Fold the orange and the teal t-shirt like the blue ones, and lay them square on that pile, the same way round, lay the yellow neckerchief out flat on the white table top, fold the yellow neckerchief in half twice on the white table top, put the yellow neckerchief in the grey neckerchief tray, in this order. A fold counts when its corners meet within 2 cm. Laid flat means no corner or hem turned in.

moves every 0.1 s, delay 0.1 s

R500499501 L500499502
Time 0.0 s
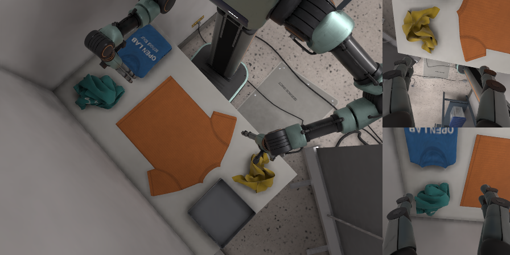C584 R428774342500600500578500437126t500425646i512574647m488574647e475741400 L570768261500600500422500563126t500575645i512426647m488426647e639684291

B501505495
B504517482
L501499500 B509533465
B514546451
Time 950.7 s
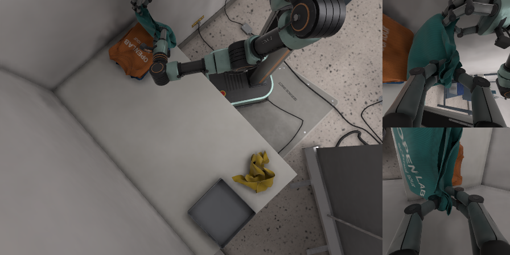C584 R449776405465583457442445440000t500490645i512505647m488508646e550739443 L470777382495540591544419538000t500511644i512496646m488496646e553733337

R492511489499500501500 L493510490493500504500
R492511489 L492510490492500504500
R492512490499500501500 L492510490492500503500
R491512490 L492510491493500503500
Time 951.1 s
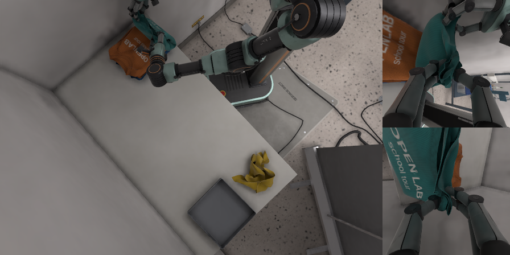C584 R445780401464582456443444440000t500490645i512505647m488508646e547738440 L466781378493549587548425546000t500511644i512496646m488496646e550732335

R492513490500500501500 L493510491493500504500
R492512489500500502500 L493511490492500504500
R492511489499500502500 L493511490492501504500
R493512490 L493510491492501504500
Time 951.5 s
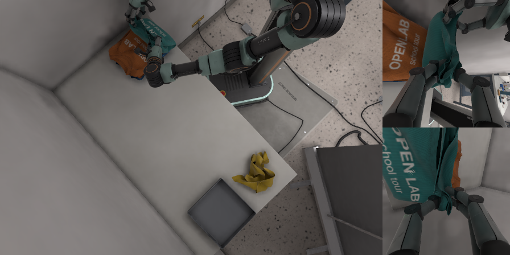C584 R440786397463581456444442441000t500490645i512505647m488508646e543737438 L462786375490557581552433553000t500511644i512496646m488496646e547731335

R492513490499500501500 L494511492493501504500
R493513490499500502500 L494511492493500504500
R493513490499500502500 L495511491493500504500
R494513491499500502500 L495511491493501504500
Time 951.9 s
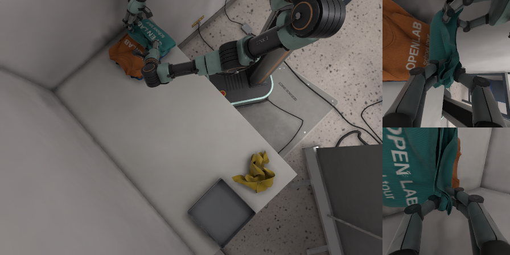C584 R436791393461580454445440442000t500490645i512506647m488508646e540735436 L459791371488565575556442559000t500511644i512496646m488496646e544729334

R494513490498500501500 L495512492493501505500
R494512490498500501500 L495511492493501505500
R494513491499500502500 L496512492493501505500
R494513491499500502500 L495511492494500506500
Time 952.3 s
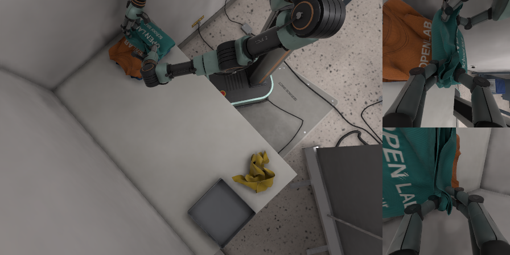C584 R433797390460578452446438443000t500490645i512506647m488508646e535734435 L456796368485571569560452563000t500511644i512496646m488496646e542728334

R494513491498500502500 L496511492494499507500
R494510492498500502500 L496510492495499507500
R497508494499500502500 L498508494496499506500
R499504496 L499505495498499504500
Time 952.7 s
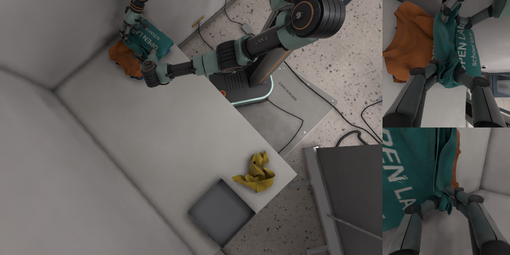C584 R430802387458576451448435445000t500490645i512506647m488508646e530732434 L452802365478574563564462567000t500511644i512496646m488496646e542727334

R501502497 L501502497499500503500
hold
hold
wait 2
L503499500
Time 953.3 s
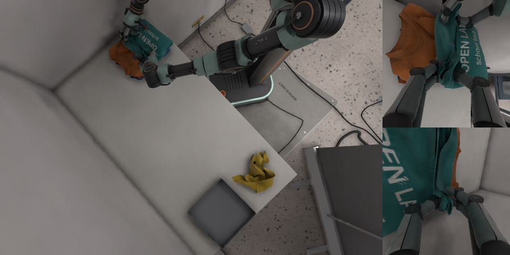C584 R429803386458576450448435445000t500490645i512506647m488508646e529731434 L452803364475575562565465568000t500511644i512496646m488496646e542728334

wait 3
R502500498 L502500499499500501500
R501501498499500501500 L501501498498500502500
R500502497 L500502498497499503500
R499503497499500501500 L499503497497499505500
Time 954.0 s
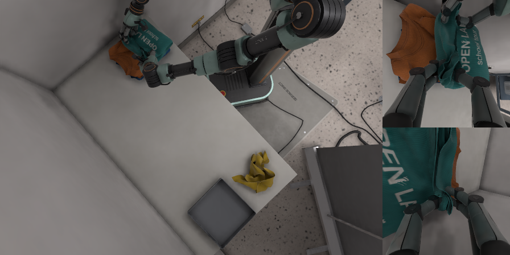C584 R429803386458576450448434445000t500490645i512506647m488508646e528730434 L451803364474575561565467568000t500511644i512496646m488496646e542728334

R498503496 L498503496496500506500
R499503496499500501500 L498503495496500507500
R498503495 L498503496496499508500
R499503495499500501500 L500503497497499509500
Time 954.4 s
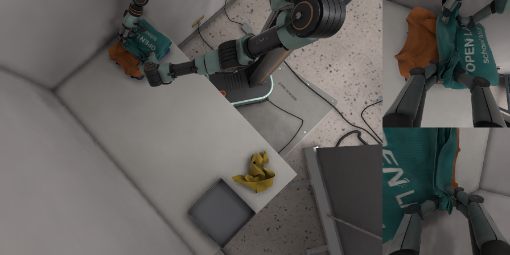C584 R427805384457574449449433446000t500490645i512506647m488508646e525729433 L449805363468576556567476570000t500511644i512496646m488496646e543729335

R500500496 L501502497498499507500
R502500498 L500501498498499505500
R502498498500500501500
L502500499
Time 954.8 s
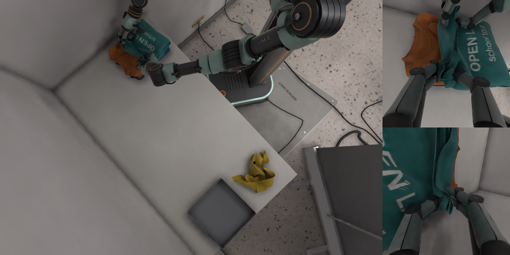C584 R426806383456574448449432447000t500490645i512506647m488508646e522727433 L448806362460575553568485572000t500511643i512496647m488496646e547730336

hold
hold
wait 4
R503497498t500527484 L501499498
R502496497t500519489i500485491m500488493 L500499497t500483491i500513492m500511493
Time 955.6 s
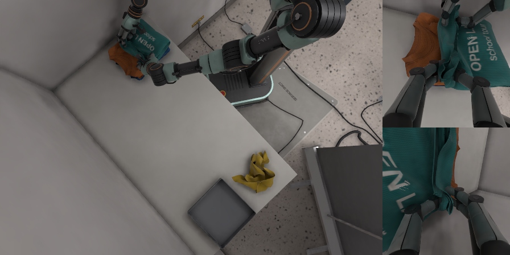C584 R425806383456573448450432447000t500490645i512506647m488508646e522727433 L448807362460575553568486572000t500511643i512496647m488496646e547730336

R501495496t500500498i500504498m500504499 L500498496t500501499i500494498m500494499
R501495496t500484501i500519500m500516501 L500499496t500515502i500480500m500480501
R502495497t500480501i500521500m500518501 L500499496t500519502i500478500m500478501
R502496497t500479502i500521500m500518501 L500498497t500520502i500478500m500479501
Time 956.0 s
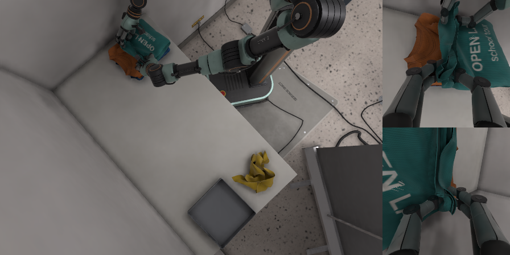C584 R424806382456573448450432447007t500488644i512511646m488513646e521726432 L447806361460575553568486572006t500513643i512490646m488490645e546730335

R502496497t500485500i500509500m500508500 L500498497t500509501i500490500m500490500
R502495497t500490500 L500498497t500502500i500497500m500497500
R503495498i500498500m500499500 L500499496m500501500
R503495497t500505499i500496499m500496499 L500499496t500492498i500506499m500506499
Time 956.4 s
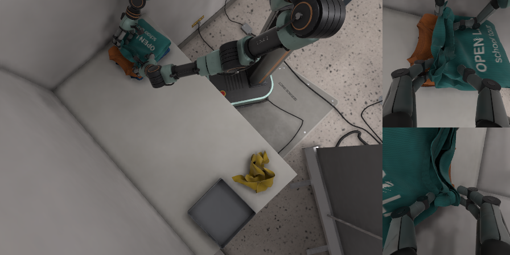C584 R423805381456573448450432447044t500468645i512529647m488528647e520726431 L446806359460575553568486572041t500530645i512471646m488472646e544729334

R503495497t500518496i500489497m500489497 L500498496t500486496i500510498m500511498
R502495497t500528491i500482494m500481494 L501498497t500485495i500512497m500512497
R502495497t500526491i500482494m500481494 L501498497t500505502i500497501m500497501
R502495497t500514496i500489497m500488497 L501498497
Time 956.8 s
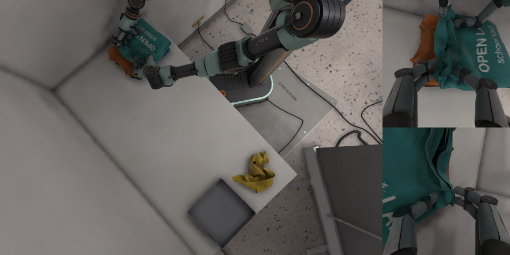C584 R423804380456573448449432447021t500481642i512519644m488519644e520725431 L445806358460575553568486572021t500518642i512480645m488480645e543728333

Rt500480508i500514505m500516505 L501498497
Rt500473509i500519506m500522506
Rt500472507i500518505m500522505
Rt500491501i500507501m500507501
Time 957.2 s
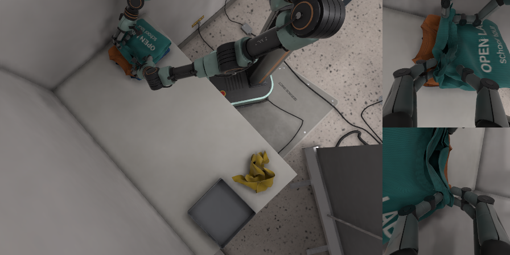C584 R422803380456573448449432447026t500478645i512520646m488521646e519725431 L444806357460575553568486572037t500528646i512474646m488474647e542728333

Rt500501500m500499500
Rt500506499m500496499
hold
R504497501
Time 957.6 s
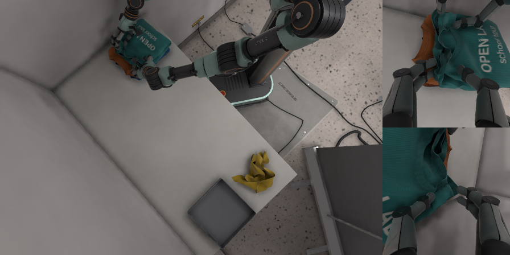C584 R422803380456573448450432447041t500470646i512527647m488528647e519725431 L444806357460575553568486572038t500528646i512473646m488474647e542728333

hold
hold
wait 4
L502498499500500501500
L501498497499500501500
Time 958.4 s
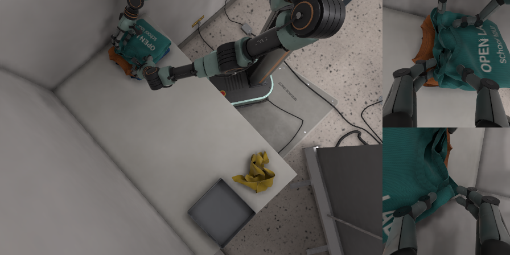C584 R422803380456573448450432447038t500472645i512527647m488527647e519725431 L444806357460575553568486572038t500528646i512473646m488474647e542728333

R505496499 L499498495498500502500
R505495499 L497498493497500502500
R505494499 L496498493496500503500
R505493499 L496498492496500503500
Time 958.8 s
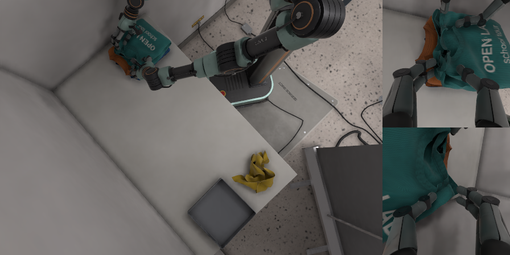C584 R422803380456573448450432447038t500472645i512527647m488527647e520725431 L443806356458575551568489572038t500528646i512473646m488474647e541727332

R504491498 L497498492496500503500
R505490498 L497496492497500503500
R505489499 L498495493497500503500
R505489499 L498494493497500502500
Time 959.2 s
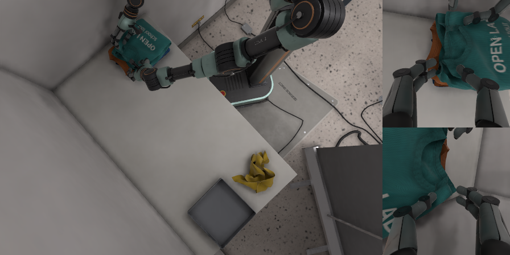C584 R422800380456573448450432447038t500472645i512527647m488527647e522726431 L440806353455576547569496573038t500528646i512473646m488474647e540727332

R505489499 L501493494
R505490499 L503491494499500501500
R505492499 L505491495
R505492499 L504490495
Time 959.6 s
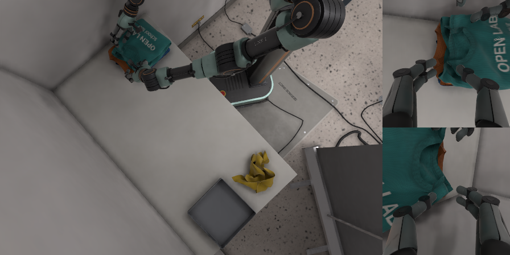C584 R423796380456573448449432447038t500472645i512527647m488527647e525728431 L438804350454577544569499573038t500528646i512473646m488474647e541727332

R505493499 L504490495
R505494499 L505491495
R505495499 L505491495
R505495499 L504489495
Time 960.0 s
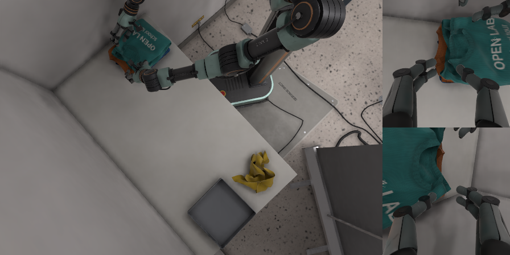C584 R424794380456573448449432447038t500472645i512527647m488527647e527729431 L439800349454577544569500573038t500528646i512473646m488474647e544729331

R505496499 L505490496
R505495499 L505490496
R505496499 L505491496
R505496499 L504491496
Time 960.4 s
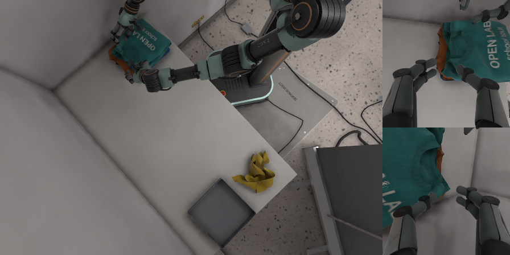C584 R425792380456573448450432447038t500472645i512527647m488527647e528730431 L440796347454577544569500573038t500528646i512473646m488474647e546730331

L504493497
R504498499 L503495498
hold
hold
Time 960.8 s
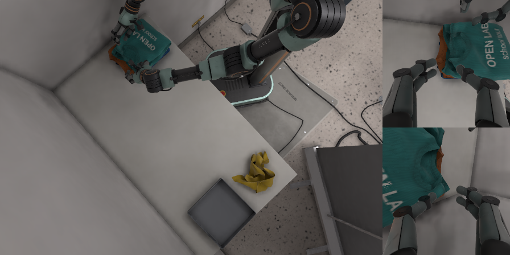C584 R426791380456573448450432447038t500472645i512527647m488527647e529730431 L441793346454577544569500573038t500528646i512473646m488474647e548731331

hold
B502499503
B506498513
B514497528
B521496542
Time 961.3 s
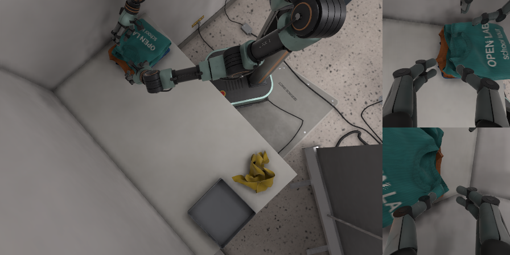C584 R426791378456573448450432446038t500472645i512527647m488527647e528730430 L441793345453577544568500573038t500528646i512473646m488474647e548731330

B528494555
L499502497 B533493565
B537493573
B539493578
